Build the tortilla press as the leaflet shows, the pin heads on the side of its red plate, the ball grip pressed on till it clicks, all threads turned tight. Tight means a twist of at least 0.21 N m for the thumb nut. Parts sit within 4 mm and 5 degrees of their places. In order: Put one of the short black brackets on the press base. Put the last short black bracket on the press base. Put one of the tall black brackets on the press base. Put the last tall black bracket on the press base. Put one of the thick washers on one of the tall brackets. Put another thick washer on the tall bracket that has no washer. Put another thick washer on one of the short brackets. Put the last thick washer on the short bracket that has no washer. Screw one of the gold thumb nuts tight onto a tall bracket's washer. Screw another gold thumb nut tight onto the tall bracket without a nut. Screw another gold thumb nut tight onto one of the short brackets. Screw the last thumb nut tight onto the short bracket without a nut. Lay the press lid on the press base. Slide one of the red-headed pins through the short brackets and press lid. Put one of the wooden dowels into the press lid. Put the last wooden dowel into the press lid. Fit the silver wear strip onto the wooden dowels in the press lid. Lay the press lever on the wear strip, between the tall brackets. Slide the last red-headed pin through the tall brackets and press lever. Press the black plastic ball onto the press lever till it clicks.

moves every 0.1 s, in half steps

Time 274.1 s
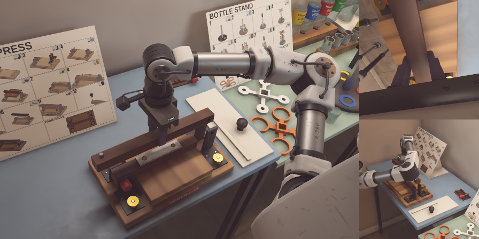C549 R511676388506599492445510583031e598625401

hold
R502500498
hold
hold
R500504502
R502510502498498502500
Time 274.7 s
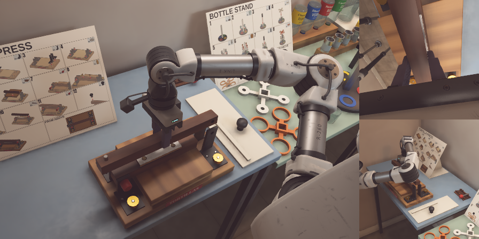C549 R513678388506599491445511583031e599625401

R502510502
R500508502
R498504502
R498502504
R498506504504500502500
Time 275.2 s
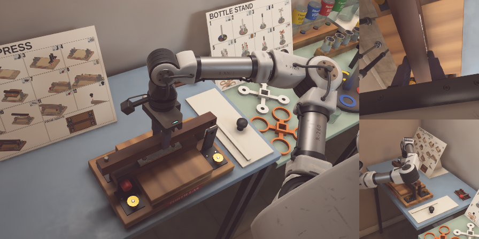C549 R513680388506599490445511583031e600627401

R500512502508500504500
R500518498510498508500
R502522496512498510500
R502522498510498508500
R500518498
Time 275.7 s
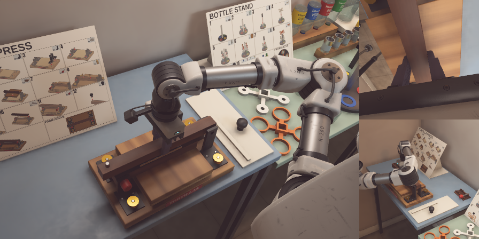C549 R513685388500600500445500583031e603628400

R500512500502500502500
R500508500
R502504500
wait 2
R500504500498500500513
hold
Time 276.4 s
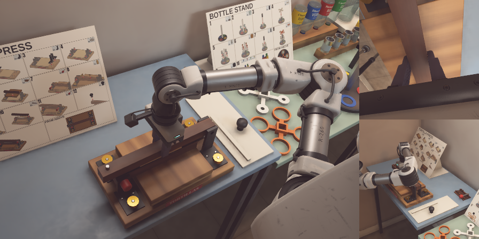C549 R513687388499600501444499583031e603628401

hold
hold
hold
hold
R500484500
